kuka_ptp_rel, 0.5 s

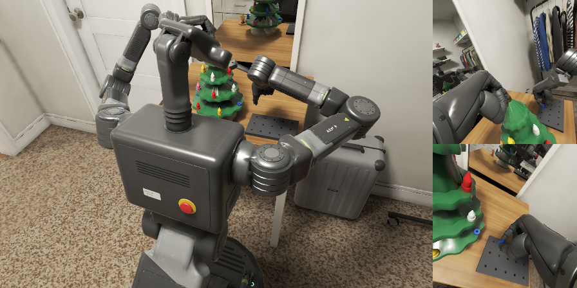R joints 93 34 -73 120 57 -92 86, 487 -58 925, 0 17 -99, 100 -4 -1, 0, tips 15 37 124, 16 58 125, 7 44 64, -10 42 57, -22 41 51. L joints 78 41 -26 106 91 -73 17, 504 116 1119, 8 -58 -81, -68 56 -47, 0, tips 21 -44 80, 17 -50 125, 6 -44 74, -10 -40 66, -22 -39 60. Torso joints 190. Base. Camera -391 -315 1596, 64 32 -70, 39 -92 -7

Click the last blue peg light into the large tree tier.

R: PTP_REL {A1 1.32, A2 -6.81, A3 -2.15, A4 -5.08, A5 -1.42, A6 -0.23, A7 2.56}
R: GRIP(0.6)
R: SET_middle({middle_x 0.1, middle_y 0.6, middle_z -1.4})
R: SET_ring({ring_x 0.1, ring_y 1.0, ring_z -1.0})
L: PTP_REL {A1 0.40, A2 -0.02, A3 0.06, A4 0.01, A5 0.07, A6 -0.19, A7 0.20}
L: SET_index({index_x 1.3, index_y 1.0, index_z -0.9})
SET_torso({t1 -1.7})
